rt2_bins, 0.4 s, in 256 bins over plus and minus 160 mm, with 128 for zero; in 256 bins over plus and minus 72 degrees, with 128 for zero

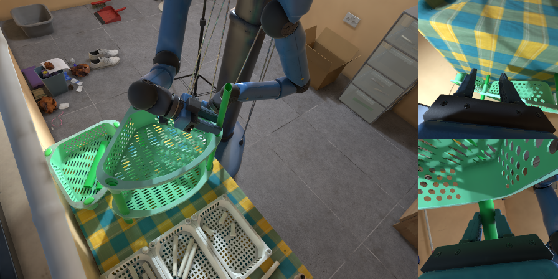R 405 283 355, -61 67 -41, -74 -67 1, 31. L 310 106 83, 61 -28 -74, 28 95 -13, 50. Base. Camera 805 532 922, -49 -32 -81, -68 72 13

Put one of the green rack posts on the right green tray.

0 128 128 128 128 128 128 118 128 128 128 128 128 128 119 128 128 128
